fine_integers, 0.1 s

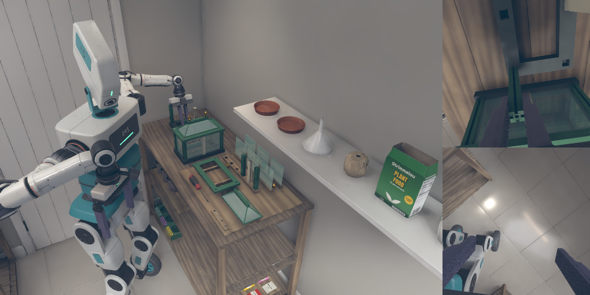R 320 -349 342, 0 0 -100, 0 -100 0, 128. L 125 612 130, 25 -22 -94, 68 74 0, 20. Base. Camera 888 -999 1159, -26 79 -56, 95 32 0
32037,-34876,34210,31410,-2,6,12800,12541,61189,12969,10262,26256,-1737,1960,0,0,0

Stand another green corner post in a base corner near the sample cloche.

32033,-34890,34205,31412,-3,7,12800,12540,61188,12769,10262,26255,-1725,16,11,-8,-6
